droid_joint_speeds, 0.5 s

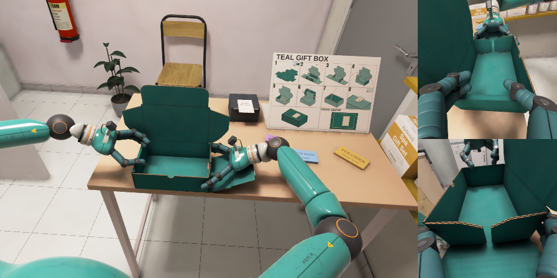R joints 89 68 -53 78 145 -69 10, 578 -123 43, -12 90 -41, 99 12 -3, 126, tips 0 -89 137, 12 87 138, -12 87 138. L joints 102 84 -68 114 -52 28 -142, 547 75 93, 26 -84 -47, -96 -20 -19, 53, tips 0 36 145, 12 -35 147, -12 -35 147. Torso joints 309. Base. Camera 6 -220 667, 74 12 -66, 19 -98 4

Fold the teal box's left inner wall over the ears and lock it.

[0.00, -0.01, 0.00, -0.01, 0.00, -0.01, 0.00, 0.00, 0.000, 0.000, 0.000, 0.000, 0.000, 0.000, 0.000, 0.000, 0.000, -0.14, -0.05, 0.03, -0.03, 0.04, -0.04, -0.15, 0.57, 0.000, 0.000, 0.000, 0.000, 0.000, 0.000, 0.000, 0.000, 0.000, 0.001, 0.000, 0.000, 0.000]
